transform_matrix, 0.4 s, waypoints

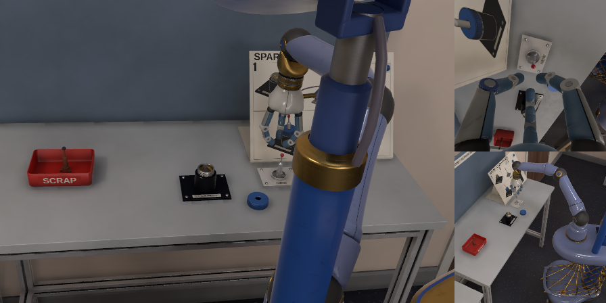R 536 -327 122, 2 2 -100, -77 64 0, 24, tips 0 -20 147, 17 10 146, -17 10 147. Camera -299 423 792, 68 -49 -54, -54 -84 8
matrix: -0.638 -0.770 0.019 0.536 -0.769 0.638 0.016 -0.327 -0.024 -0.005 -1.000 0.122; gripper: 0.024; thumb: 0.000 -0.020 0.147; index: 0.017 0.010 0.146; middle: -0.017 0.010 0.147

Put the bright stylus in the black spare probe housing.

matrix: -0.639 -0.769 0.005 0.529 -0.769 0.639 0.006 -0.339 -0.008 0.000 -1.000 0.108; gripper: 0.025; thumb: 0.000 -0.020 0.146
